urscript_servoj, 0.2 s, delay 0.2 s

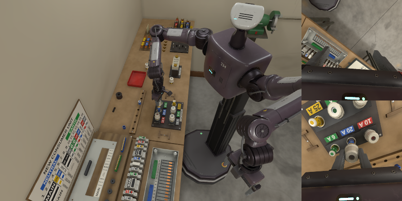R joints 81 54 -104 115 -73 -14 -157, 387 -213 140, 0 0 -100, 81 59 0, 33. L joints -3 139 -3 97 -74 47 104, 405 483 469, 0 0 -100, 0 100 0, 110. Torso joints 924. Base. Camera 771 594 1249, -24 -59 -77, -90 43 -5
servoj([1.4147, 0.9500, -1.8133, 2.0062, -1.2666, -0.2368, -2.7441]) # right
rq_move(180) # right
servoj([-0.0538, 2.4244, -0.0596, 1.6893, -1.2969, 0.8283, 1.8077]) # left
rq_move(0) # left
set_torso([0.924])
set_base([0.000, 0.000, 0.0000])

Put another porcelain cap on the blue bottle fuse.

servoj([1.4271, 0.9475, -1.8386, 2.0009, -1.2449, -0.2326, -2.7644]) # right
rq_move(255) # right
servoj([-0.0568, 2.4248, -0.0593, 1.6866, -1.2964, 0.8297, 1.8067]) # left
set_base([0.000, 0.000, -0.0002])
